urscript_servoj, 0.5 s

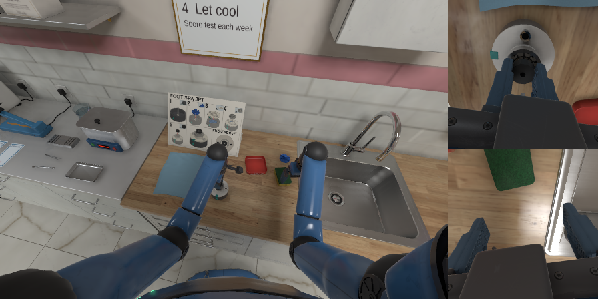R joints 16 12 102 2 -110 -16, 499 -331 114, 8 1 -100, 0 -100 -1, 94. L joints -26 20 86 0 -106 95, 508 8 87, 0 0 -100, 93 -35 0, 27. Torso joints 830. Base. Camera 105 -3 840, 62 -2 -78, -4 -100 0
servoj([0.2857, 0.2141, 1.7863, 0.0363, -1.9221, -0.2719]) # right
rq_move(0) # right
servoj([-0.4534, 0.3543, 1.4995, -0.0047, -1.8536, 1.6603]) # left
rq_move(182) # left
set_torso([0.830])
set_base([0.000, 0.000, 0.0000])

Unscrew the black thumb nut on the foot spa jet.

servoj([0.2855, 0.2153, 1.7851, 0.0362, -1.9225, -0.2717]) # right
servoj([-0.4486, 0.3485, 1.5023, 0.0053, -1.8442, 2.7469]) # left
rq_move(155) # left
set_base([0.000, 0.000, -0.0001])
